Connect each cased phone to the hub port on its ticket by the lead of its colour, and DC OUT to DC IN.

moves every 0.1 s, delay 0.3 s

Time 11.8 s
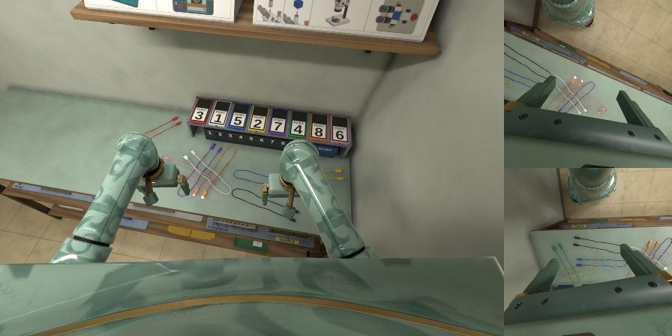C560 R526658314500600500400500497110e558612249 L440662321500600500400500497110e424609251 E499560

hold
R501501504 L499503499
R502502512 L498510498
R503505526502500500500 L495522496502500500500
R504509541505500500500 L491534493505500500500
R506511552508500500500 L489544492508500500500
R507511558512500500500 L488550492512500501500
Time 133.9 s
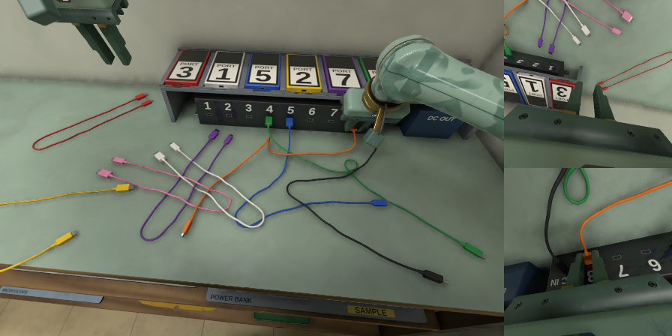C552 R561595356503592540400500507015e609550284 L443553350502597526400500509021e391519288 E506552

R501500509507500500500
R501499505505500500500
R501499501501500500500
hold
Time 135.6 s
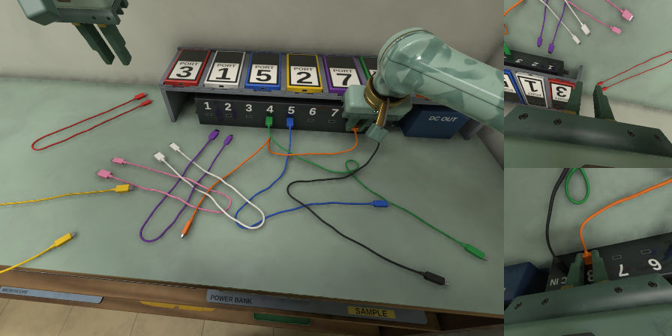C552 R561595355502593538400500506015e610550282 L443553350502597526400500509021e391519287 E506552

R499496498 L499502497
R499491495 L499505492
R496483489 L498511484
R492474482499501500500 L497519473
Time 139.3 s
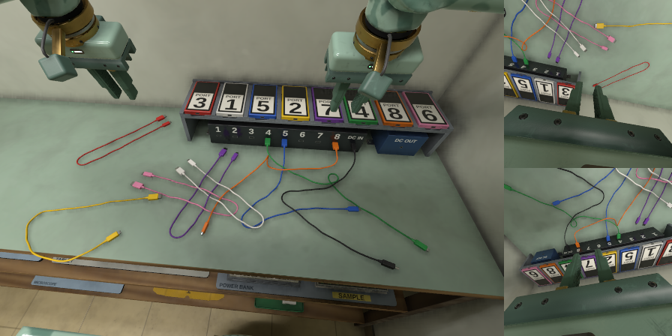C552 R542567337502596527400500507026e604513287 L443567345502596526400500509021e385525286 E506552

R500485500e498480496 L500485500e503483498
R500490500e498485498 L500490500e501486499
R500496500e499493499 L500496500500500500500
Re500497499
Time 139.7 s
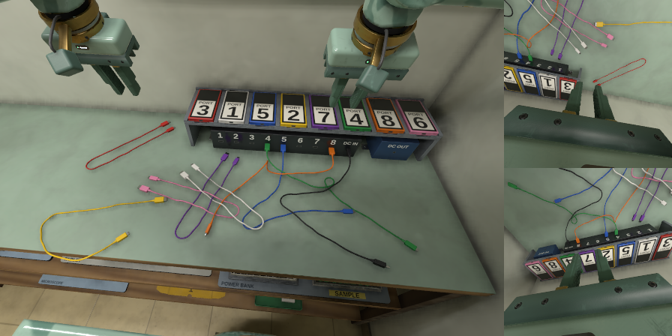C552 R543568341502596527400500507026e603513288 L443567349502596526400500509021e386526288 E506552

hold
hold
L500498499
L501499499500500500497
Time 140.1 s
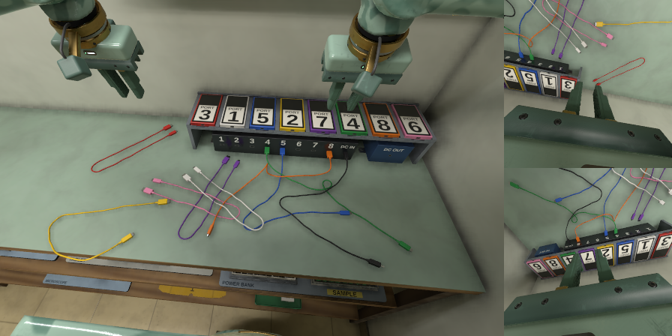C552 R543570342502596527400500507026e603514289 L443570350502597526400500509021e387528289 E506552

R505499499 L505502498
R511499498499500501500 L510507495
R519499497 L521515490500499500500
R526500497 L531524486500498500500
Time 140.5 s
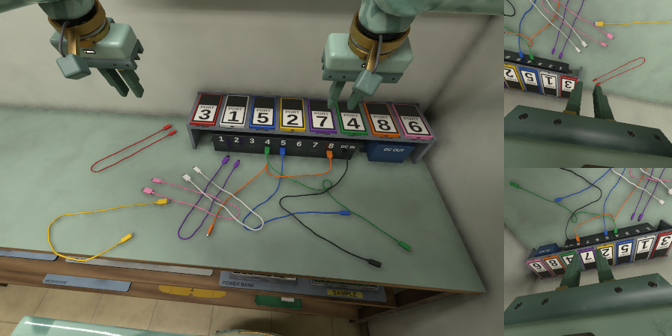C552 R543569342502596527400500507026e604514288 L443569350502597526400500509018e387528289 E506552

R524500497 L538530483499495500500
R517500498 L541532482498492500500
R508499499 L541533481498489500500
L540534481498486500500
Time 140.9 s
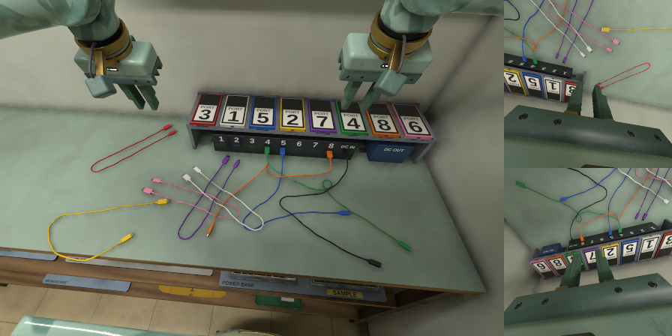C552 R552570341501597526400499507026e611516284 L454578345501597526400500506018e392530295 E506552

R500499499 L540535480497483499500
L540536480496481499500
L540536481496480499500
L540536481497480498500
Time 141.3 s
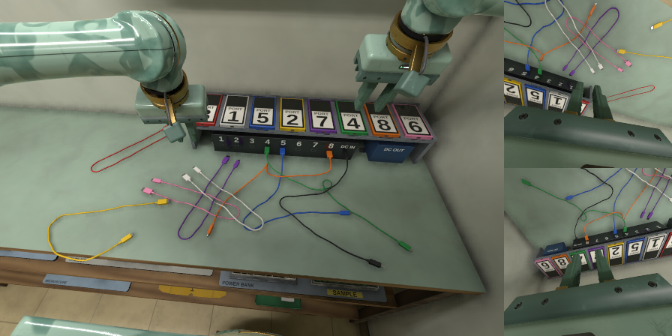C552 R555569341501597526400500507026e612516283 L472594337497598522401499487018e407533305 E506552

L538538482497480498500
L537540483497481498500
L535541484498484498500e536530503
L531541486499488498500
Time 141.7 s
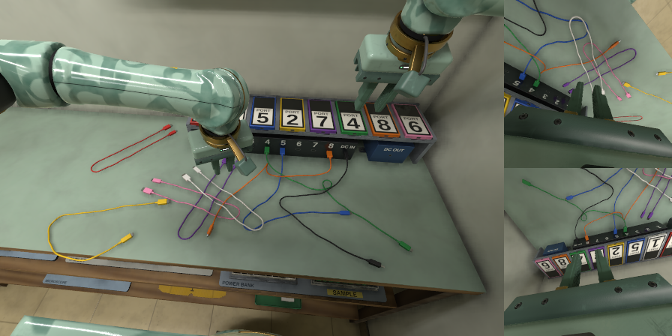C552 R555569341501597526400500507026e612516283 L490610329492599515409499458018e427539312 E506552

L524538490499492498500
L516533494
L508524497500499499500
L503513500
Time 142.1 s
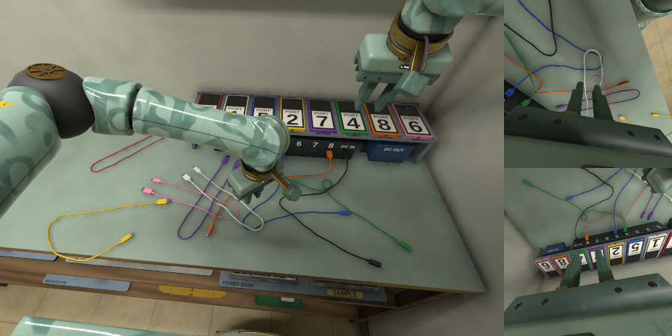C552 R555569341501597526400500507026e612516283 L506630322491599509422499438018e442552312 E506552

L500505500
L499501500
hold
hold
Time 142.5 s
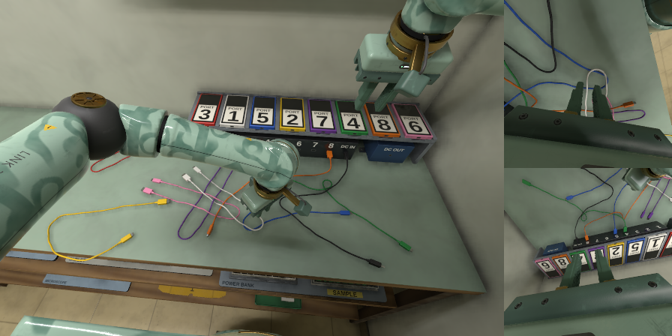C552 R555569341501597526400500507026e612516283 L509638321492599509422499437018e445557311 E506552

L500504500500501500505
L499509501500501500514
L498515501501502500500
L498520502501502499500
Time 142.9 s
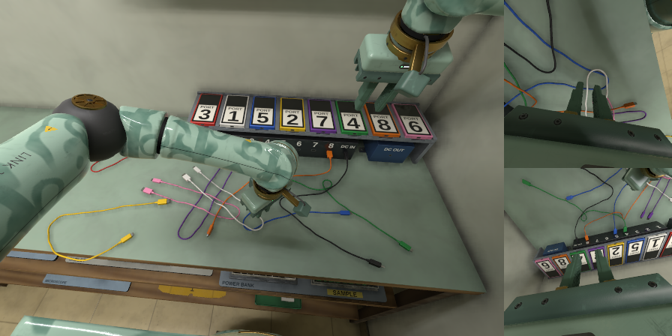C552 R555569341501597526400500507026e612516283 L508638321492599509422500437018e445558311 E506552

L498520502
L498517501
L499512500
L500506501
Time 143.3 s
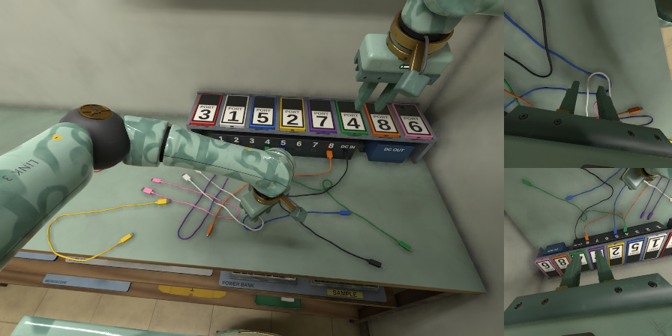C552 R555569341501597526400500507026e612516283 L508646322493599510420500439032e445563309 E506552

L500502500
L500502500500501500468
hold
hold
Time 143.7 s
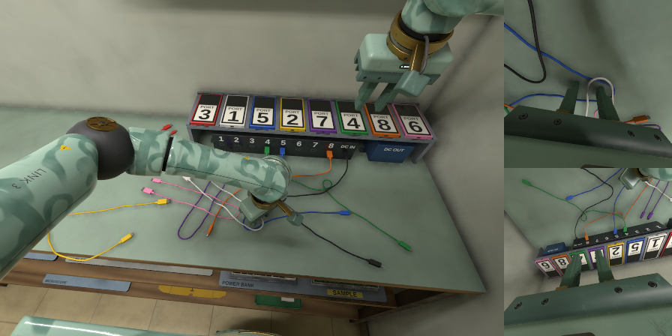C552 R555569341501597526400500507026e612516283 L507650322493599510420501439032e445565309 E506552

hold
hold
hold
L500499499500499500500
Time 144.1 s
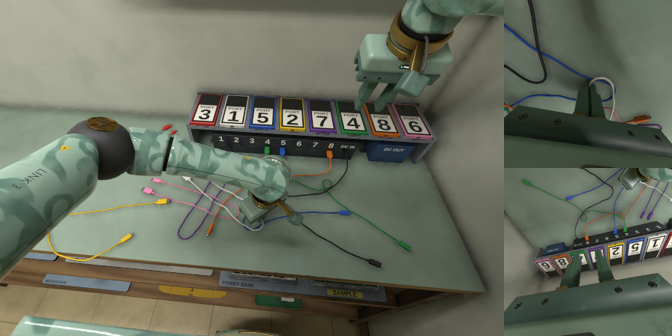C552 R555569341501597526400500507026e612516283 L508650322493599510420501440002e445565309 E506552

L501494498
L503485498500499500500
L504477497500498500500
L503469497
L501463499500499501500
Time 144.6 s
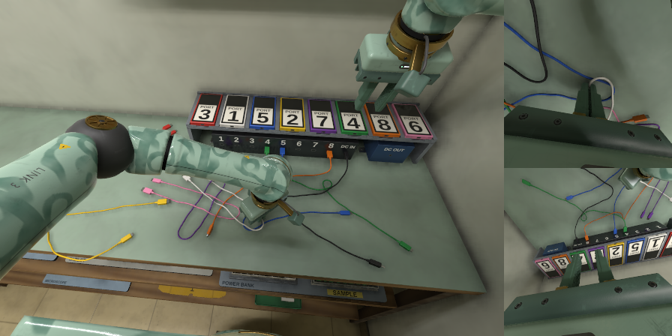C552 R555569341501597526400500507026e612516283 L508647322493599510421501439002e445563309 E506552

L499459500
L497456501
L495455502
L493455503
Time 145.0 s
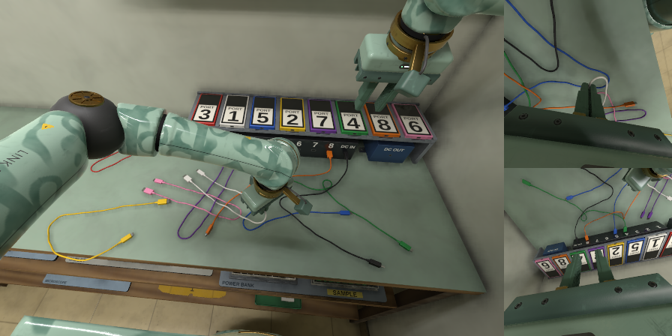C552 R555569341501597526400500507026e612516283 L509631321493599510422500438002e444553312 E506552

L490453504
L488453505500500500500
L488453506
L489452506
